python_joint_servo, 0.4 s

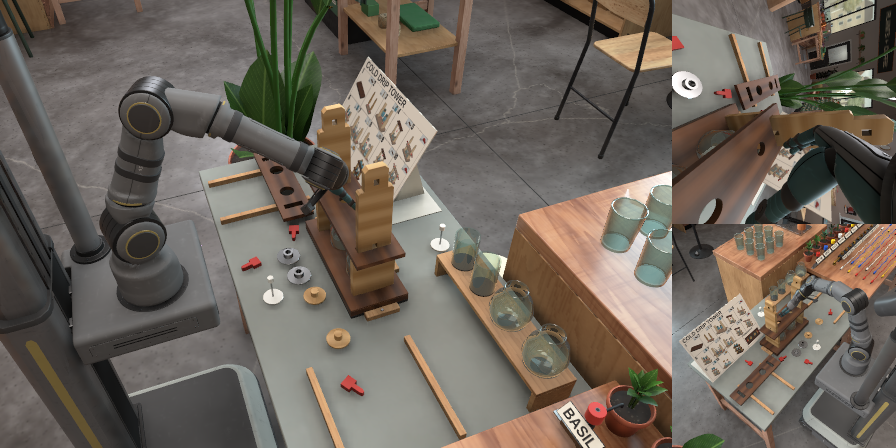R joints -15 14 -35 108 64 63 -153, 505 3 225, 53 1 -85, -1 100 1, 81, tips 13 -11 103, 18 88 105, 3 90 105. Torso joints 468. Base. Camera 169 -904 1011, 24 70 -67, 94 -34 -3
arm.servo_j([-0.256, 0.247, -0.603, 1.892, 1.114, 1.101, -2.663])
arm.gripper.move(0.081)
arm.move_thumb(0.013, -0.011, 0.103)
arm.move_index(0.018, 0.088, 0.105)
arm.move_middle(0.003, 0.090, 0.105)
torso.move(0.468)
base.move(0.000, 0.000, 0.000)

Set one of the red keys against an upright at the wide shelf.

arm.servo_j([-0.288, 0.248, -0.638, 1.892, 1.119, 1.109, -2.662])
arm.move_thumb(0.013, -0.010, 0.104)
arm.move_index(0.017, 0.089, 0.104)
arm.move_middle(0.004, 0.089, 0.105)
torso.move(0.482)
